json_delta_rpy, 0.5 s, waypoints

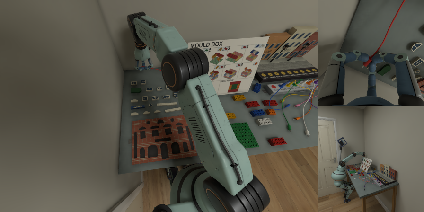R 612 229 77, 3 1 -100, -100 -6 -3, 8, tips 0 -14 132, 8 7 130, -8 8 130. Base. Camera 51 202 552, 49 -6 -87, -12 -99 0

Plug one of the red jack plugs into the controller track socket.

{"arm": {"position": {"x": 6.2, "y": -24.4, "z": 103.6}, "rotation": {"roll": 4.8, "pitch": -15.1, "yaw": -3.7}, "grip": 0.00, "thumb": {"thumb_x": 0.0, "thumb_y": 4.7, "thumb_z": -2.7}, "index": {"index_x": -2.7, "index_y": -3.9, "index_z": -2.7}, "middle": {"middle_x": 2.7, "middle_y": -4.4, "middle_z": -2.7}}, "base": {"forward": -0.1, "left": 0.1, "turn_left": 0.0}}
